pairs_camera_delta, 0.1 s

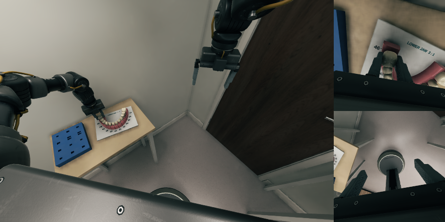R 166 -108 452, 0 64 77, 98 14 -11, 110. L -450 38 793, 0 65 76, 80 -45 39, 30. Base. Camera 702, 0 -64 -77

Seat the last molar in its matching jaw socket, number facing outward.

R: position x=+0 y=+0 z=+0 | L: position x=+0 y=+5 z=+6 rotation rx=+0.2 ry=+0.0 rz=+0.0 grip=-3 | base forward=+0 left=+0 turn_left=+0.0
